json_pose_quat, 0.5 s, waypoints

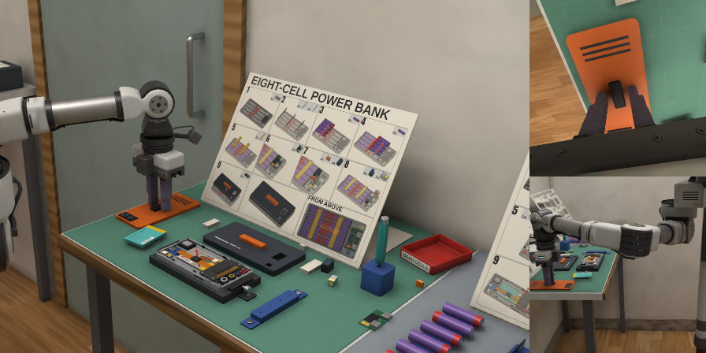R 650 283 871, 0 0 -100, 27 -96 0, 30. Base. Camera 132 -912 1466, 51 77 -38, 84 -53 3
{"arm": {"position": [0.650, 0.283, 0.871], "rotation": [0.001, -0.991, -0.134, -0.001], "gripper": 0.030}, "base": [0.000, 0.000, 0.000]}

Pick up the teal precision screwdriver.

{"arm": {"position": [0.681, 0.212, 0.936], "rotation": [0.000, -0.991, -0.134, -0.001]}, "base": [-0.001, 0.000, 0.000]}
